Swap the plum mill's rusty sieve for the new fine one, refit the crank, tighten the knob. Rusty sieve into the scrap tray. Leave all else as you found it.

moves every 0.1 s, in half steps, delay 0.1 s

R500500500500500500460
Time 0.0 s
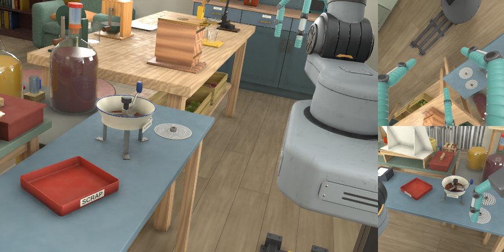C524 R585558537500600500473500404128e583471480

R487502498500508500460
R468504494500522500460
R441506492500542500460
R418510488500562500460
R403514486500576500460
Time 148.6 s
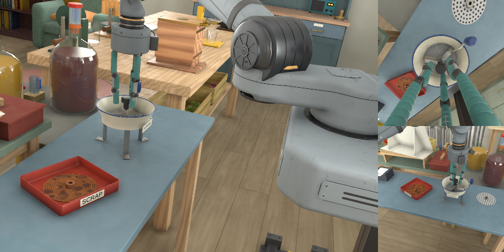C524 R473607522500600500534500594041e504513476

R500436500
R500426500
R501424501
R500432500
R500448500
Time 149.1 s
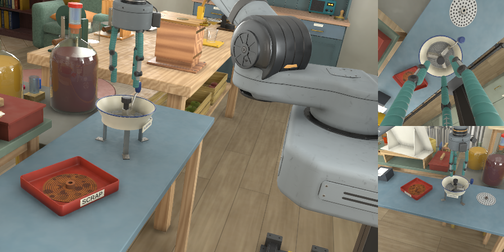C524 R473590522500600501534500594060e506504474

R500470500
R500490500
R500498500
hold
R500500500
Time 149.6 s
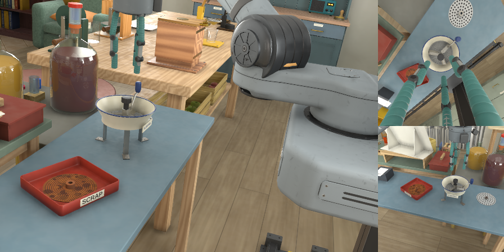C524 R473582522500600500534500594060e507501474

hold
hold
hold
hold
hold
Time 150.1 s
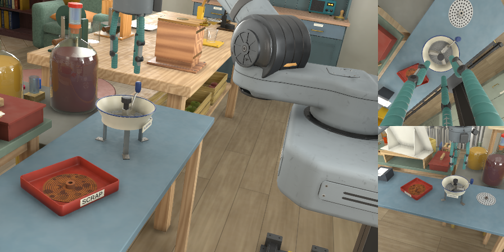C524 R473582522500600500534500594060e507501474

hold
hold
hold
hold
hold
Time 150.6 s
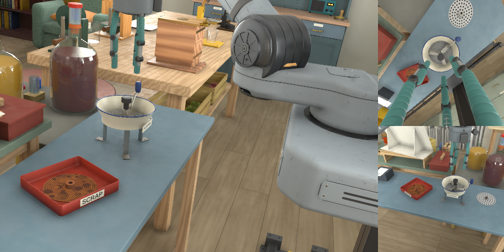C524 R473582522500600500534500594060e507501474

done
